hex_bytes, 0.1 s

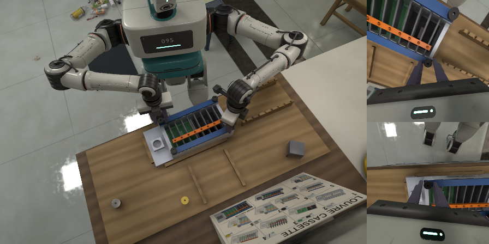R -160 908 461, 0 100 0, 98 0 22, 34. L 133 909 425, 1 100 0, 54 -1 84, 34. Base. Camera 1006, -6 89 44, 100 7 0

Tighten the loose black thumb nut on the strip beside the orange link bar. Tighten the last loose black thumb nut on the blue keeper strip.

8057FC8037FF800550BB17FD8038057F77F9551BB8800800800
